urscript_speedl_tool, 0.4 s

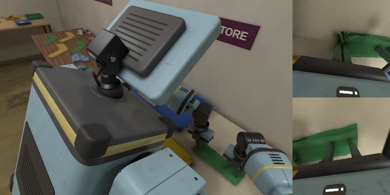R 399 699 378, 1 100 0, 67 -1 -74, 43. L 284 695 500, 12 98 -13, 65 -18 -74, 5. Base. Camera 714, 1 62 79, 100 -2 0

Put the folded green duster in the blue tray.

speedl(in_tool([-0.001, 0.000, -0.018, -0.01, -0.01, 0.00]), a=5) # right
rq_move(139) # right
speedl(in_tool([0.000, 0.000, 0.000, 0.00, 0.00, 0.00]), a=5) # left
rq_move(245) # left
set_base([0.000, 0.000, 0.000])
